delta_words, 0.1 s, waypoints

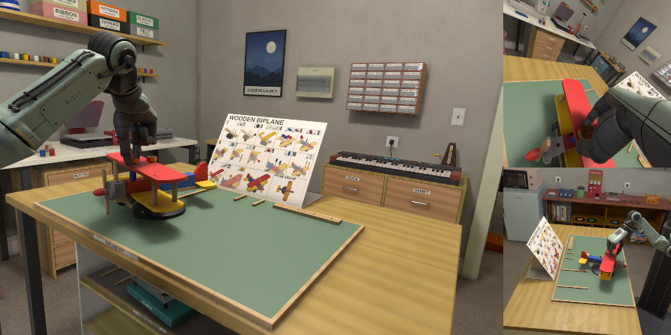R -287 161 777, 0 100 0, 5 0 100, 16, tips 20 31 148, 22 79 150, 8 54 84, -14 50 74. Base. Camera 332, 1 22 98, 100 -5 0

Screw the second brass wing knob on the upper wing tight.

R right 1 up 1 tipaway 0 open 1t492501500i508500500m500500500r500500499 B501500500
